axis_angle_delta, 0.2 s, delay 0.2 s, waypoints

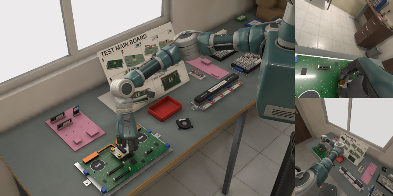R 510 108 856, 4 -8 -100, -46 88 -9, 16, tips 15 31 124, 24 63 125, 7 63 125, -10 40 66, -21 39 60. Base. Camera 189 948 1802, 23 -75 -63, -96 -29 0

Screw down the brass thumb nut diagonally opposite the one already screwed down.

position: 0.0 0.2 -0.5; rotation: 0.00 0.00 1.00 14.0; gripper: 1.6; thumb: -0.1 0.0 0.0; index: 0.0 -0.1 0.0; middle: 0.0 0.0 0.0; ring: 0.0 0.0 0.0; little: 0.0 0.0 0.0
base: 0.0 0.0 0.0
